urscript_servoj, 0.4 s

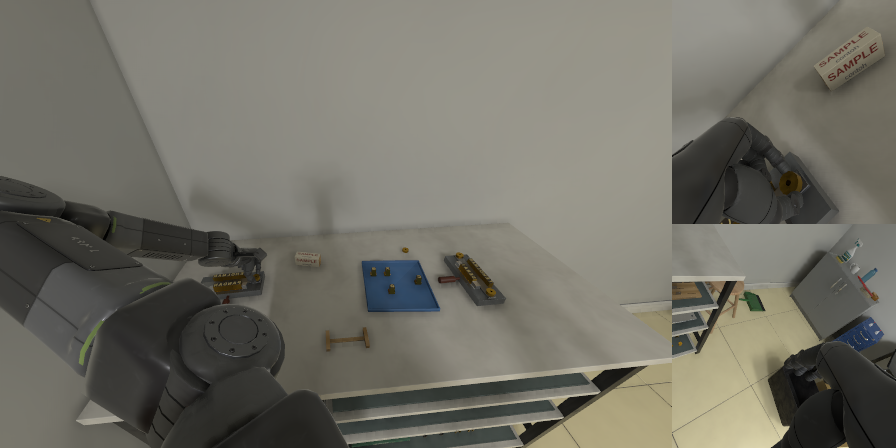R joints 18 79 29 128 -93 103 -147, 318 -388 312, 1 0 -100, 100 0 1, 96, tips 15 -12 123, 21 106 124, 4 106 125, -13 107 122, -28 104 102. L joints 59 131 -104 115 44 -22 73, 120 653 47, 0 0 -100, -64 -77 0, 10, tips 16 -30 125, 15 -65 125, 6 -44 73, -10 -40 65, -22 -39 58. Torso joints 314. Base. Head 56 32. Camera 51 74 576, 47 70 -54, 82 -57 -2
servoj([0.3113, 1.3722, 0.5147, 2.2346, -1.6300, 1.7964, -2.5719]) # right
rq_move(0) # right
set_thumb([0.015, -0.012, 0.123]) # right
set_index([0.021, 0.106, 0.124]) # right
set_middle([0.004, 0.106, 0.125]) # right
set_ring([-0.013, 0.107, 0.122]) # right
set_little([-0.028, 0.104, 0.102]) # right
servoj([1.0331, 2.2878, -1.8079, 2.0008, 0.7653, -0.3800, 1.2817]) # left
rq_move(230) # left
set_thumb([0.016, -0.030, 0.125]) # left
set_index([0.015, -0.065, 0.125]) # left
set_middle([0.006, -0.044, 0.073]) # left
set_ring([-0.010, -0.040, 0.065]) # left
set_little([-0.022, -0.039, 0.058]) # left
set_torso([0.314])
set_base([0.000, 0.000, 0.0000])
set_head([0.9687, 0.5613])

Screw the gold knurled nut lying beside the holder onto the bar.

servoj([0.3095, 1.3700, 0.5138, 2.2358, -1.6328, 1.7959, -2.5721]) # right
servoj([0.5237, 2.1790, -1.7157, 1.7312, 0.6532, 0.4323, 1.0453]) # left
rq_move(255) # left
set_thumb([0.016, -0.048, 0.119]) # left
set_index([0.018, -0.048, 0.119]) # left
set_middle([0.006, -0.044, 0.069]) # left
set_ring([-0.010, -0.040, 0.061]) # left
set_little([-0.020, -0.040, 0.054]) # left
set_torso([0.315])
set_base([0.000, 0.000, -0.0001])
